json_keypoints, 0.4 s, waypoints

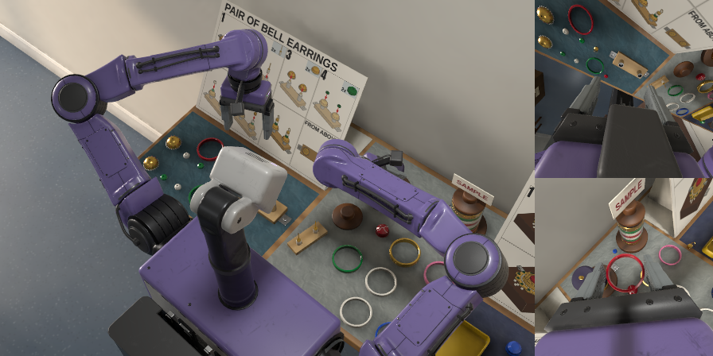R 486 -37 150, 56 -43 -71, -60 -80 1, 67. L 369 296 211, -13 -6 -99, 40 -91 1, 80. Base. Camera -253 -454 1445, 37 42 -83, 68 -73 -7
{"right": {"points": [419.2, 14.3, 234.9, 512.5, -2.3, 149.3, 460.2, -71.6, 149.9]}, "left": {"points": [384.4, 303.2, 329.7, 389.1, 249.9, 211.2, 348.7, 341.3, 210.6]}, "base": [0.0, 0.0, 0.000]}

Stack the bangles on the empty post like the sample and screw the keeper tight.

{"right": {"points": [472.2, 74.2, 237.7, 566.6, 71.3, 153.0, 528.6, -1.6, 153.1]}, "left": {"points": [296.7, 358.8, 224.2, 304.9, 302.6, 107.4, 244.3, 381.4, 107.5]}, "base": [0.1, 0.0, 0.000]}
